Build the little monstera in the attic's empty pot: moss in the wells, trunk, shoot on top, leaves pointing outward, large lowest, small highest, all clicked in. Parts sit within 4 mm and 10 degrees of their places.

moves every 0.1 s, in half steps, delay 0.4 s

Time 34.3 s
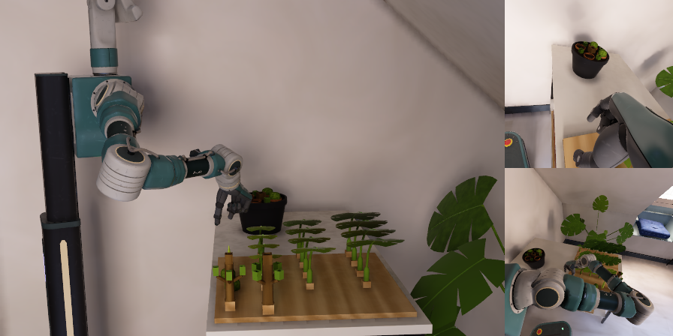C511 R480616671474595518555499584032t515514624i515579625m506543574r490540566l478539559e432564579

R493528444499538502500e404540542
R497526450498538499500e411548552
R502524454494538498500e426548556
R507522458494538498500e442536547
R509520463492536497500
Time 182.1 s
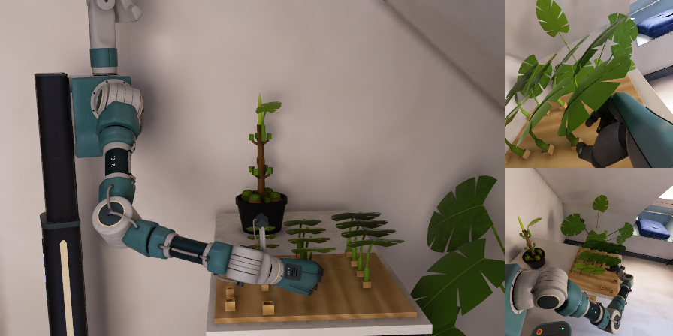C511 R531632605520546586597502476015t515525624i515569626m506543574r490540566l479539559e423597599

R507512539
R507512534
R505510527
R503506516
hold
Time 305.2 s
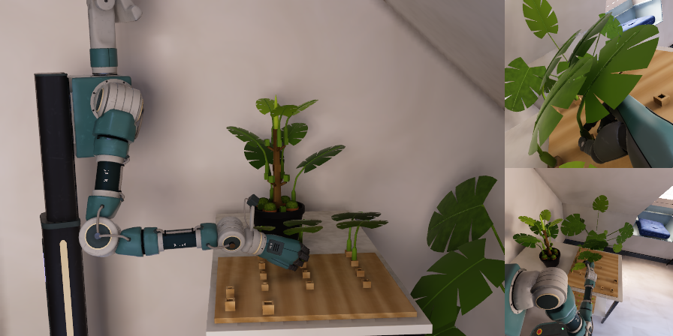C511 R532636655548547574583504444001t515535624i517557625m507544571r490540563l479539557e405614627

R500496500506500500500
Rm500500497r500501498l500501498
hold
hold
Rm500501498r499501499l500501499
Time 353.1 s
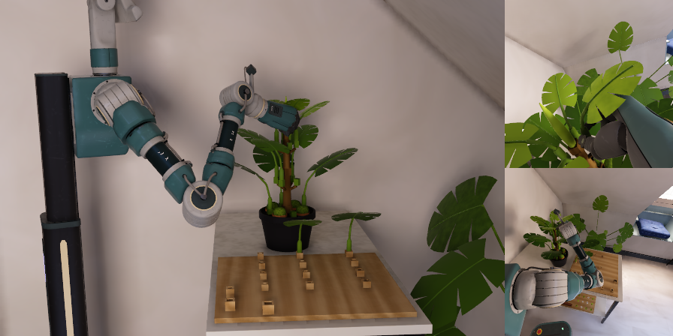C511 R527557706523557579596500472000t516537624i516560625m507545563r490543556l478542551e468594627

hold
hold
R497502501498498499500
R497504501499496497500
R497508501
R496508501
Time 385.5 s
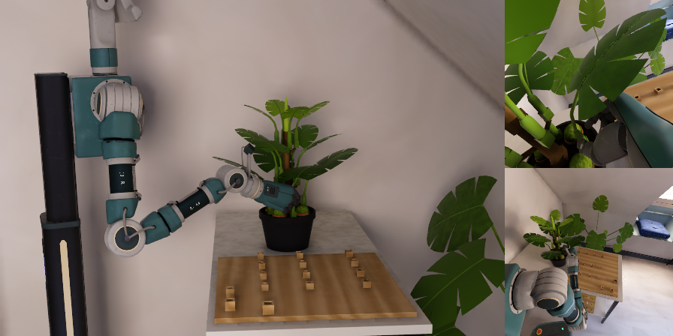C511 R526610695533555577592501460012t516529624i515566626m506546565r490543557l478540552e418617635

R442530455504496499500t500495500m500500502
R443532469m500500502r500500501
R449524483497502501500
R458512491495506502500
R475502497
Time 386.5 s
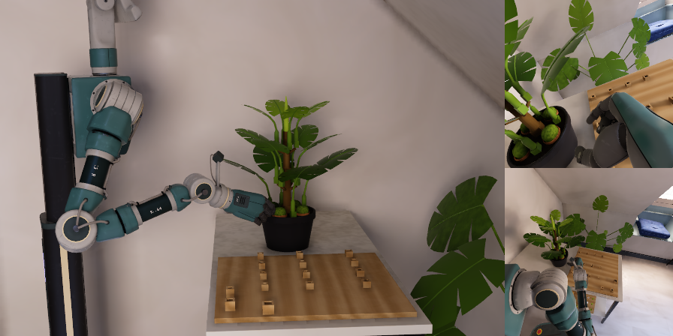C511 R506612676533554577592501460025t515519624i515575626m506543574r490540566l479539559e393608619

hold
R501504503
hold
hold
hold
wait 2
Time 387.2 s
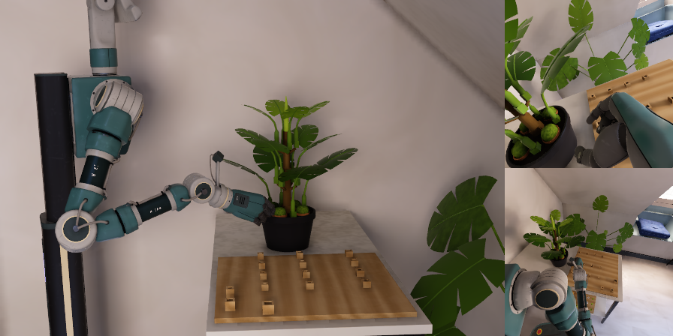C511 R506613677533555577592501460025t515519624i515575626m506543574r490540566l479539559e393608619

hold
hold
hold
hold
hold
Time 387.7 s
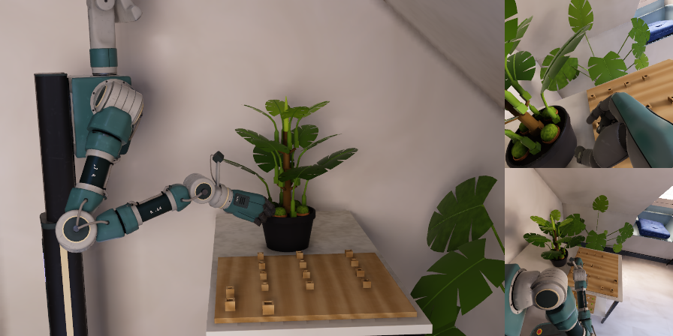C511 R506613677533555577592501460025t515519624i515575626m506543574r490540566l479539559e393608619

hold
hold
hold
hold
hold
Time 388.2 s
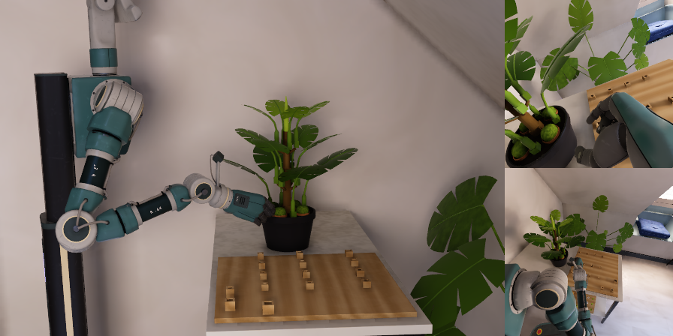C511 R506613677533555577592501460025t515519624i515575626m506543574r490540566l479539559e393608619

done
